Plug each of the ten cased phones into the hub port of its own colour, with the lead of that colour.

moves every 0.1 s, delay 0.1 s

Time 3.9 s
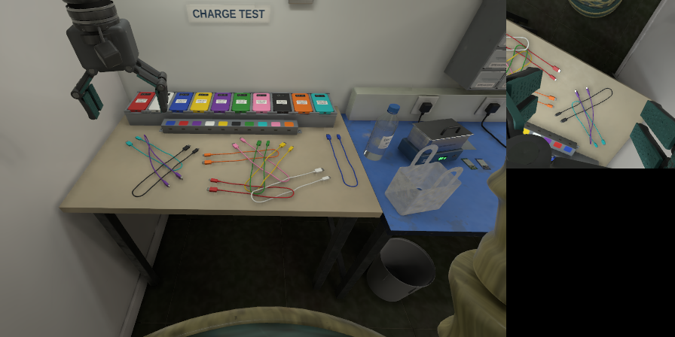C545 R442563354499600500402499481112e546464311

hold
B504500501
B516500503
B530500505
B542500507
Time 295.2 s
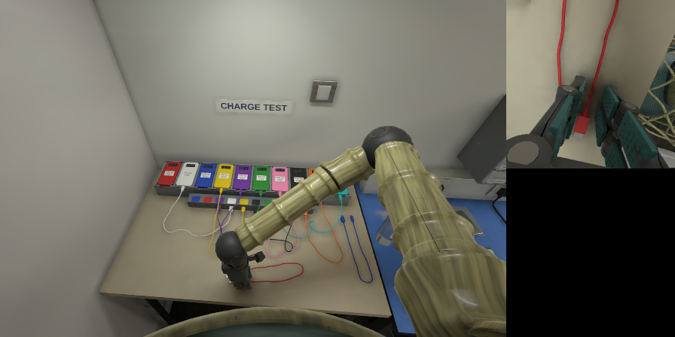C545 R491713332512599500498500400024e584601370

R489500499e491505501
R493501499
R496502500
R498502500
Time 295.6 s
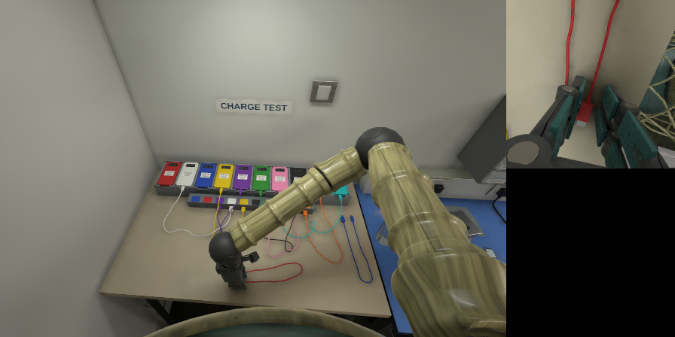C545 R488713332512599500498500400024e581603370

hold
R499502500500500500490
R499502500500500500490
R500502500500500500480
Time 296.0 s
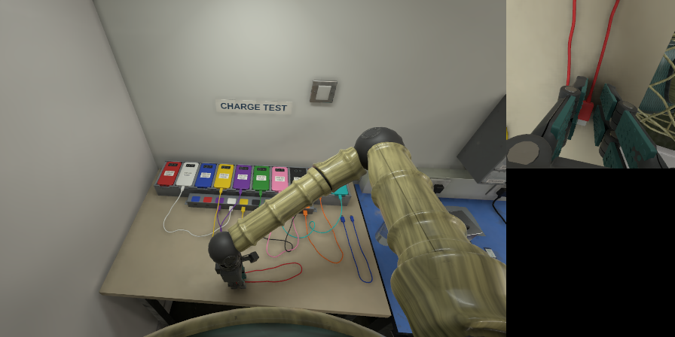C545 R488713332512599500498500400015e581603370

hold
hold
hold
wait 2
R498493501
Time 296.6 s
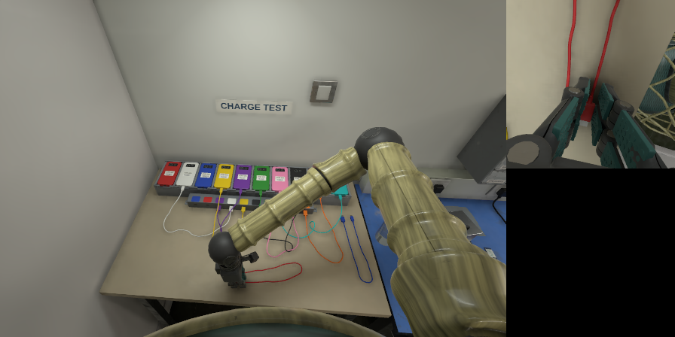C545 R488713332512599500498500400014e581603370

R496482501e500490502
R494467502e500481503
R492456502500501499500e501474505
R490450502499503499500e499470505
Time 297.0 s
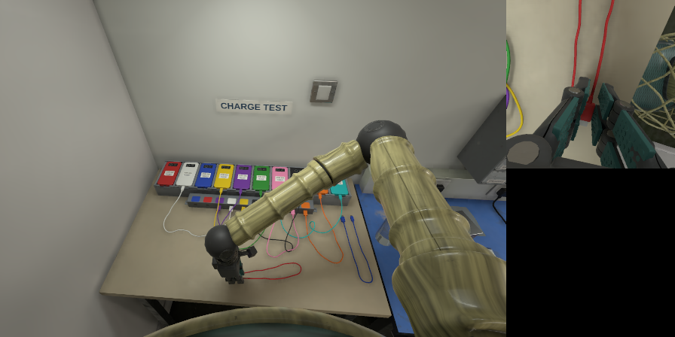C545 R485700332511599500498500400014e581595372

R489449503499506499500e500471504
R489448504500511499500e502472503
R489448504500514500500e501474501
R489448504500517500500e502473501
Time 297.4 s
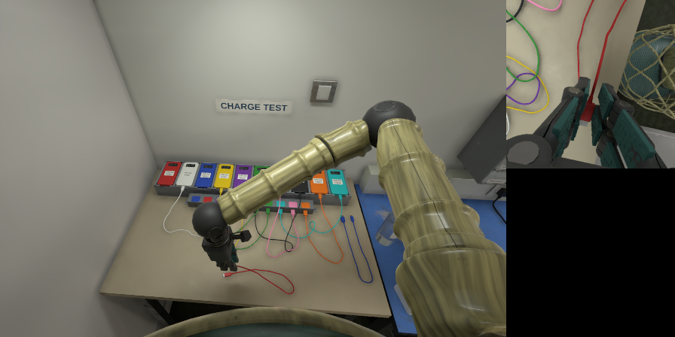C545 R481678334512599498483500401014e582583373

R489448504500519499500
R489448505499521499500e501472500
R488447506499522499500e500473499
R489448506499523499500e500474498
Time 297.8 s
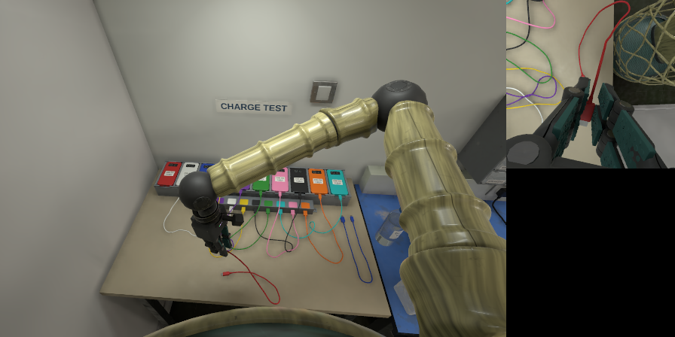C545 R477658336511599494458500409014e582574373

R489448506500524499500e501474498
R488447507500525500500e501472497
R488448506499525500500e500471496
R488449506499524499500e500472496
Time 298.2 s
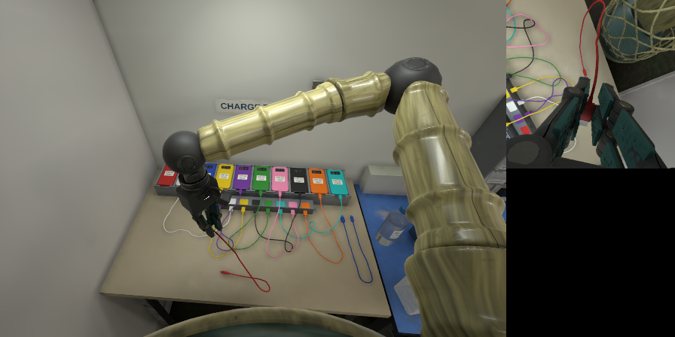C545 R472632339508599490425499433014e582558371

R488448507500524499500e499470495
R488448507500523499500e498469494
R489448506499522500500e499470493
R489449506499520500500e500472493
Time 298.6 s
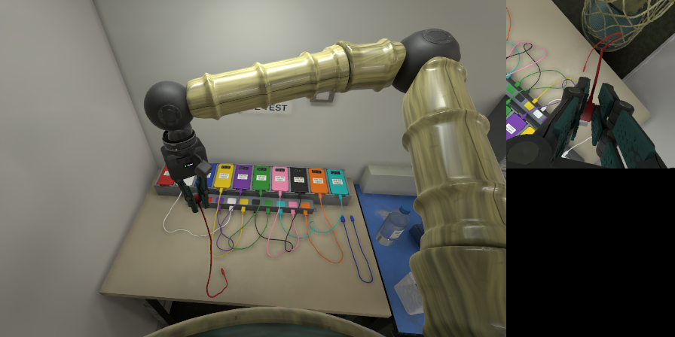C545 R467609341505599487407500463014e582545369

R488448507500519500500e497470492
R488449507500517500500e495470491
R488449506500515500500e495471491
R489451506499511500500e493473491
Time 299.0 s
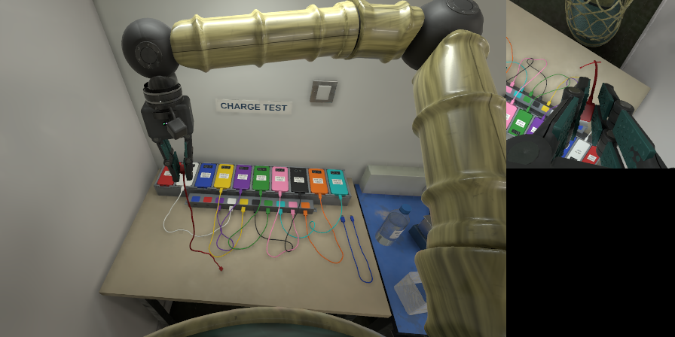C545 R463589344502599485401500486014e581535366

R490454506500507500500e492477492
R492464505e493484495
R494476503e494490497
R497488501e497495498
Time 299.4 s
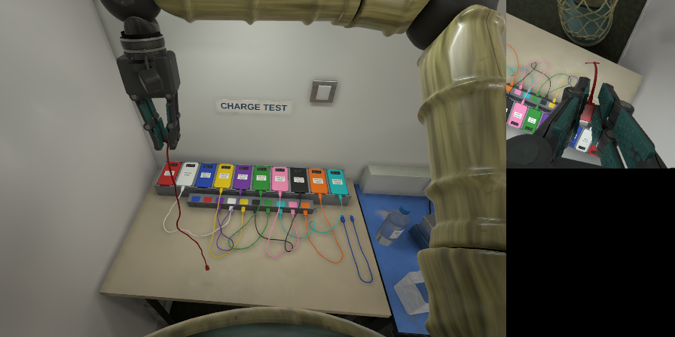C545 R459571346500599485400500495014e578525363

Re499499499
hold
hold
hold
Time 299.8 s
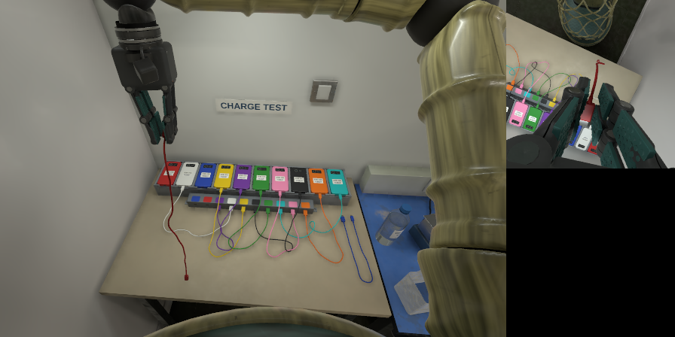C545 R459569346500599485400500494014e577523362

hold
hold
hold
hold
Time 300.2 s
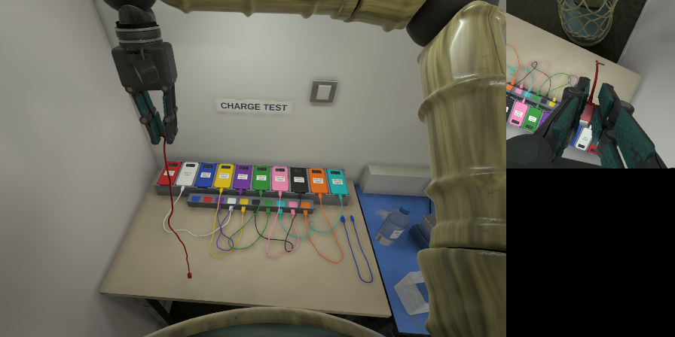C545 R459569346500599485400500494014e577523362

hold
hold
hold
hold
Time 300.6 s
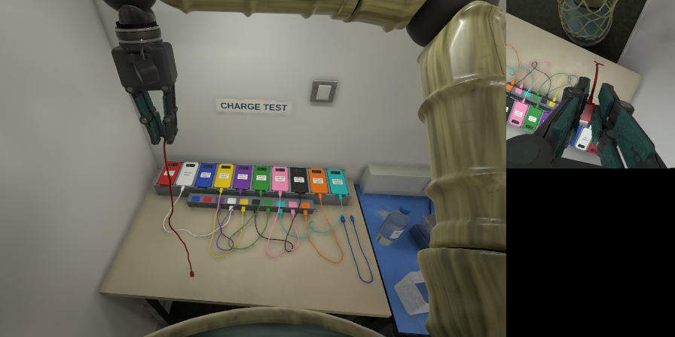C545 R459569346500599485400500494014e577523362

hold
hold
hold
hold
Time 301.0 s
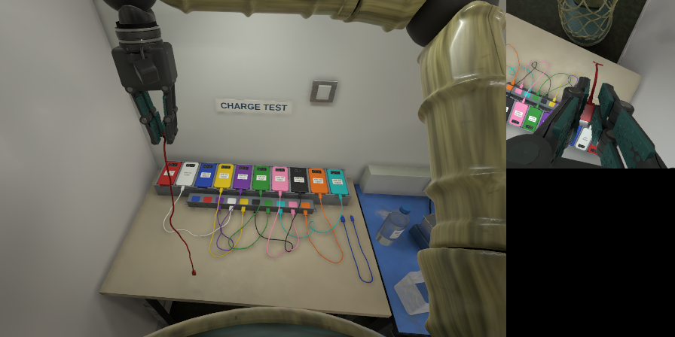C545 R459569346500599485400500494014e577523362

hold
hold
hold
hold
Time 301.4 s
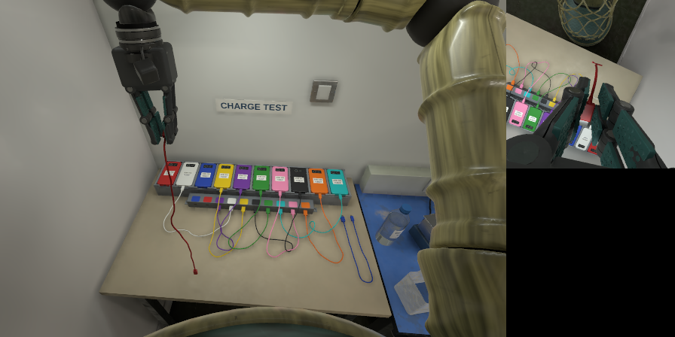C545 R459569346500599485400500494014e577523362

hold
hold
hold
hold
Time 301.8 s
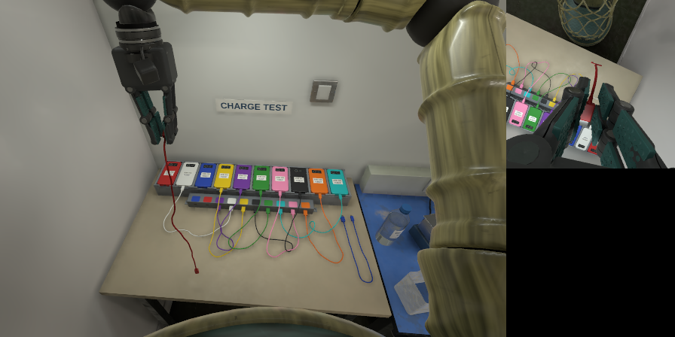C545 R459569346500599485400500494014e577523362

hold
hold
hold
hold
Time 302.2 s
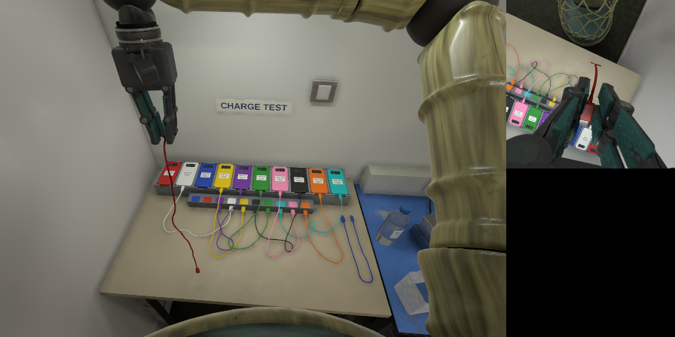C545 R459569346500599485400500494014e577523362

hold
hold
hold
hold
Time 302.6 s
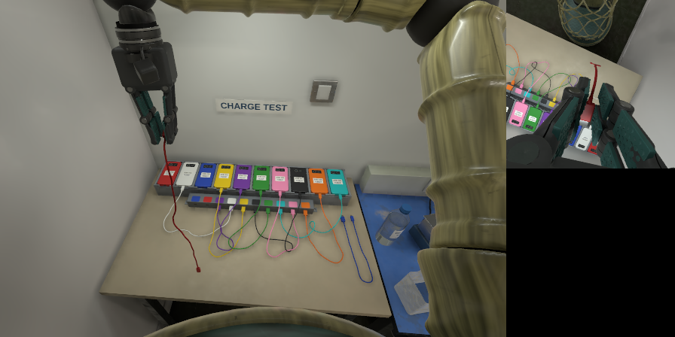C545 R459569346500599485400500494014e577523362

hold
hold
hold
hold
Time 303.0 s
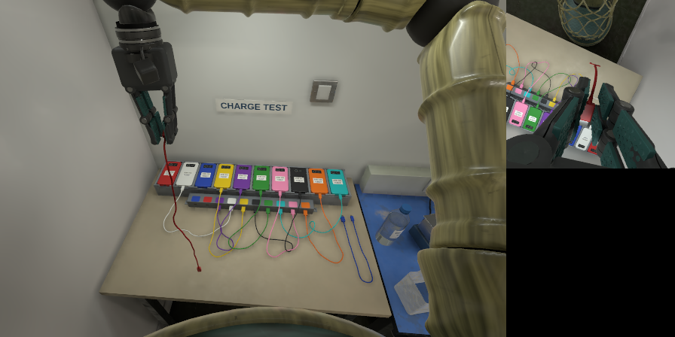C545 R459569346500599485400500494014e577523362

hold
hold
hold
R499509500
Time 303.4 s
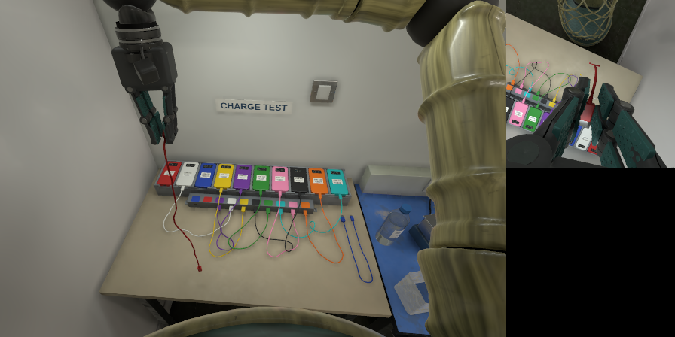C545 R459569346500599485400500494014e577523362

R497521500
R496535499e496516508
R495546500e495521510
R494552502e495523510
